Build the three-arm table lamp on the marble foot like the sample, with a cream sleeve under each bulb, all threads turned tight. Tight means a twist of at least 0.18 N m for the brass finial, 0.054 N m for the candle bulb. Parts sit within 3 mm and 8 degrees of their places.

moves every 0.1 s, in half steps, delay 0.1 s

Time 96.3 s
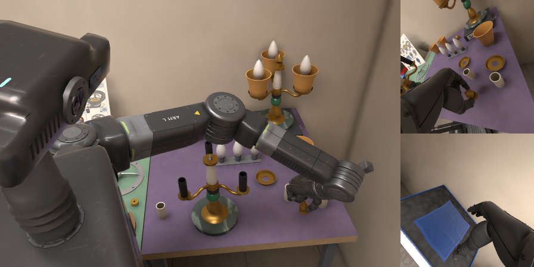C538 R578575225500600500593500537096t515488623i521606624m504606625r487607622l472604602e498573191 L557684401500600500543500410010t515471624i516434625m506457567r490460559l479460554e500610412

L472458517500540500500m500500497l500499498
L472460517500542500500m500499498r499499498
L474460515500542500500e463462546
L474460515500540500500e463460540
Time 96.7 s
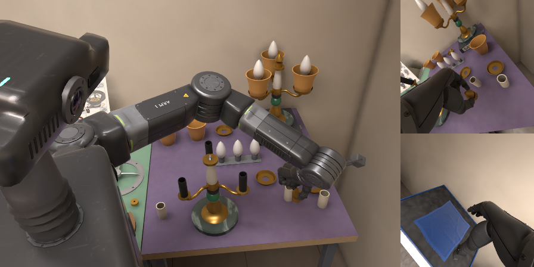C538 R577575225500600500593500537096t515488623i521606624m504606625r487607622l472604602e498573191 L552675404500600500516500401011t515471624i516434625m506456564r490459557l479459552e493603423

L472460515500540500500m500499499r500498499l500499499e457462544
L474458517500540500500e453464541
L470466517500540502500e451474541
L474456517500540500500e450468537
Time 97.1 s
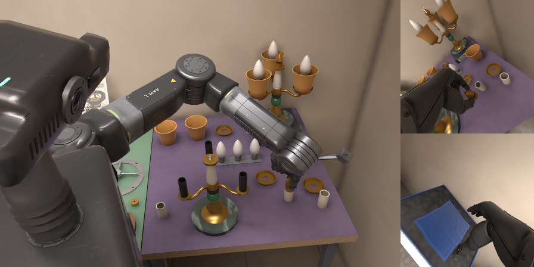C538 R577575225500600500593500537096t515488623i521606624m504606625r487607622l472604602e498573190 L546668407500600500488500401011t515471624i515434625m506455563r490457556l478458551e484596431

L472464515500540500500e448470535
L474464515500538500500
L476462514498534500500
L480472514498530500500
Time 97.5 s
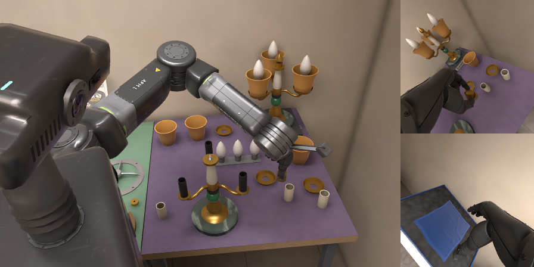C538 R577575225500600500593500537096t515488623i521606624m504606625r487607622l472604602e498573191 L542660410500600500462500408011t515471624i515434625m506455562r490457556l478458551e473591438

L481474512500528500500
L479470512500532500500
L473466511500536500500
L469464511500538500500
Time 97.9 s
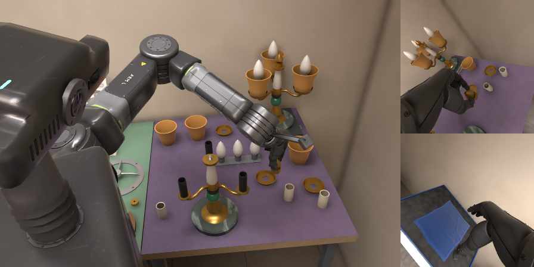C538 R577575225500600500593500537096t515488623i521606624m504606625r487607622l472604602e498573191 L538654412500600500442500418011t515471624i515434625m506455562r490457556l478458551e462589443

L467466507500540500500e433492521
L467466505500540500500e427488520
L468468503500540500500
L464472500498540500500
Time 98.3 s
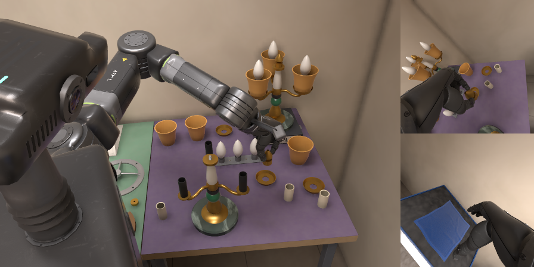C538 R577575225500600500593500537096t515488623i521606624m504606625r487607622l472604602e498573191 L531648413500600500422500437011t515471624i515434625m506455562r490457556l478458551e448588447

L462470498498542500500
L462472496500540500500
L460472494500540500500
L460472494500540500500
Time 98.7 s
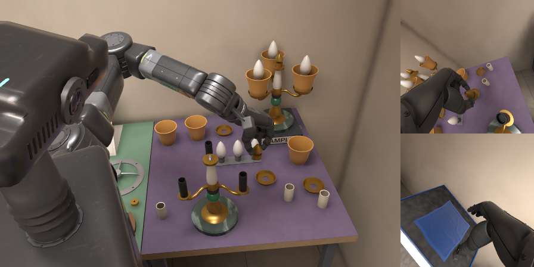C538 R577575225500600500593500537096t515488623i521606624m504606625r487607622l472604602e498573191 L524642412500600500408500462011t515471624i515434625m506455562r490457556l478458551e434590449

L460474494500542500500
L462474494500542500500
L461474492498540500500
L461472492498540502500
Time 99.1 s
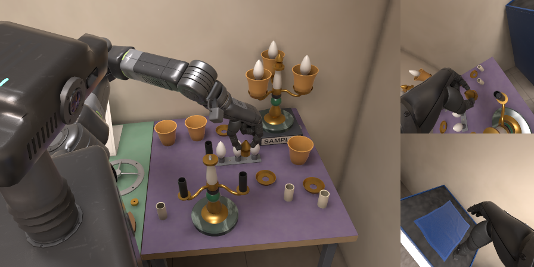C538 R577575225500600500593500537096t515488623i521606624m504606625r487607622l472604602e498573191 L516637410501600500401501489011t515471624i515434625m506455562r490457556l478458551e422593448

L462472494500540502500
L462472494500542500500
L462474494500542500500
L462474494500542500500
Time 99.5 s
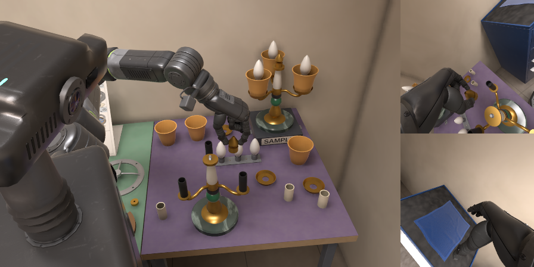C538 R577575225500600500593499537096t515488623i521606624m504606625r487607622l472604602e498573191 L508631408500600500402500517011t515471624i515434625m506455562r490457556l478458551e413596447

L462474494500540500500
L461474492500540502500
L463474492500540502500
L465476492500540500500
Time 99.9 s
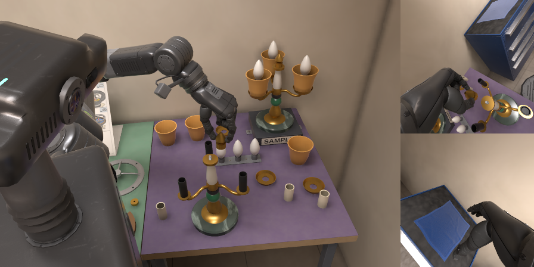C538 R577575225500600500593499537096t515488623i521606624m504606625r487607622l472604602e498573191 L500626406500600500410500544011t515471624i515434625m506455562r490457556l478458551e409598446

L470486495500532500500
L480502498500522500500
L490510499500512502500
hold
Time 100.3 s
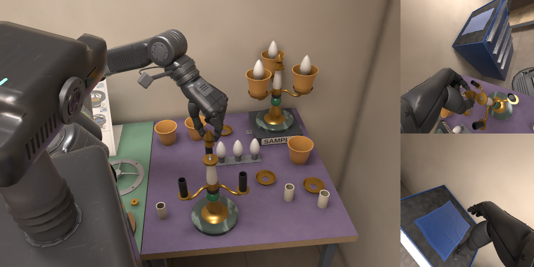C538 R577575225500600500593499537096t515488623i521606624m504606625r487607622l472604602e498573191 L494625405501600500421501561011t515471624i515434625m506455562r490457556l478458551e406599445

hold
L502500502
hold
Lt500493499i501508498
hold
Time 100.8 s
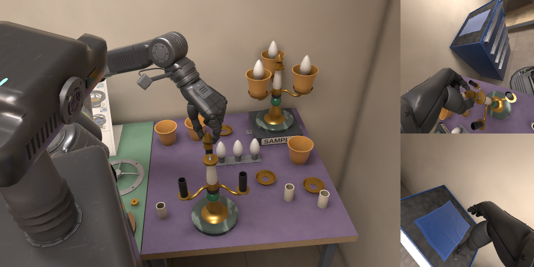C538 R577575225500600500593499537096t515488623i521606624m504606625r487607622l472604602e498573191 L494625405500600500421500562011t515471624i515434625m506455562r490457556l478458551e407599445

L502502502
L504502502
hold
hold
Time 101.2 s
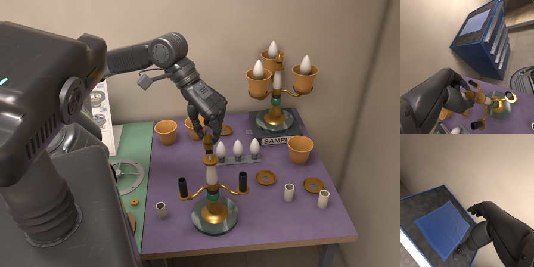C538 R577575225500600500593499537096t515488623i521606624m504606625r487607622l472604602e498573191 L494626405500600500421500562011t515471624i516435625m506455562r490457556l478458551e407599445

hold
L504514500
L504528500
L504534500
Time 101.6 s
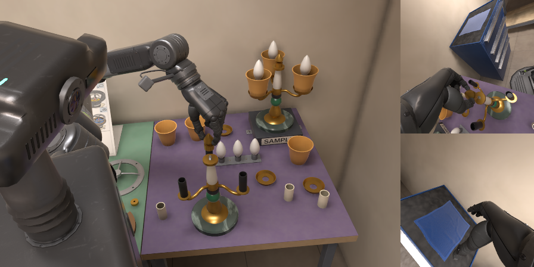C538 R577575225500600500593499537096t515488623i521606624m504606625r487607622l472604602e498573191 L495628405500600500421500562011t515471624i516435625m506455562r490457556l478458551e407599445

L502530500
L502522502
L502516502
L500512502
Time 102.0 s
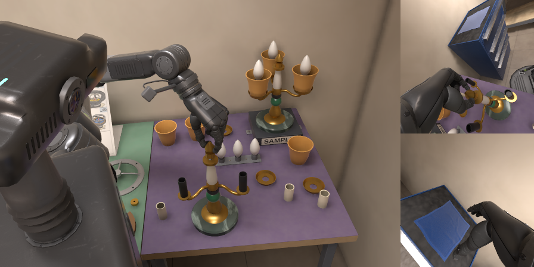C538 R577575225500600500593499537096t515488623i521606624m504606625r487607622l472604602e498573191 L495633405500600500421500562011t515471624i516435625m506455562r490457556l478458551e406600445

L500510502
hold
L502502502
hold
hold
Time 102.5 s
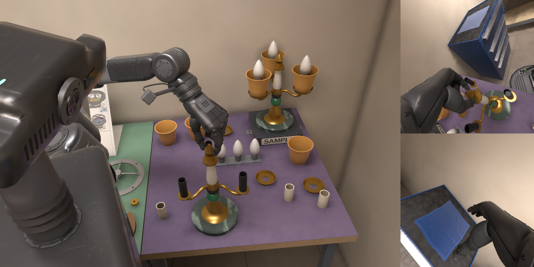C538 R577575225500600500593499537096t515488623i521606624m504606625r487607622l472604602e498573191 L495635405500600500421500562011t515471624i516435625m506455562r490457556l478458551e405600445

Lt501496499i501504499m500500501r500500501l500500501
Lt500504500i500496500m500500502r500501502l500501502
Lt500505500i500495500m500500503r500501502
Lt500504500i499496500r500501502l501501502
Lt501502500m500500502r500500502
Li499500500m500500502
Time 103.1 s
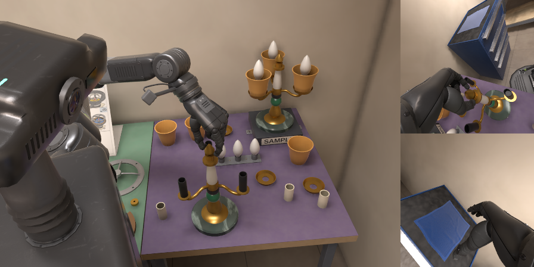C538 R577575225500600500593499537096t515488623i521606624m504606625r487607622l472604602e498573191 L495635405500600500421500562018t516476624i515430625m506455566r490458559l478460553e405600445

Lt501499500i499501500r500500501l500500501
Lt501495500i500505500m500500502r500500501l500500501
Lt501490499i501511499r500500501l500500501
Lt501487498i502513498r500500501
Lt498490498i502511498
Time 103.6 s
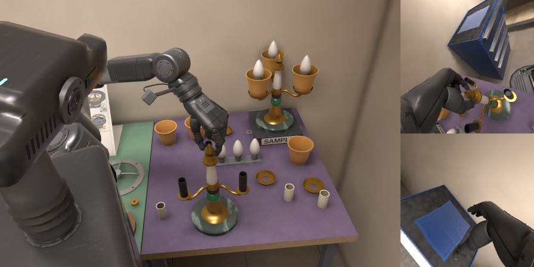C538 R577575225500600500593499537096t515488623i521606624m504606625r487607622l472604602e498573191 L495635405500600500421500562012t517471624i515435625m506455568r490458560l478460554e405600445

Lt497490497m500500501r500500501
Lt496490498i503511497l501500501
Lt495489498i504511497
Lt495488498i505512497
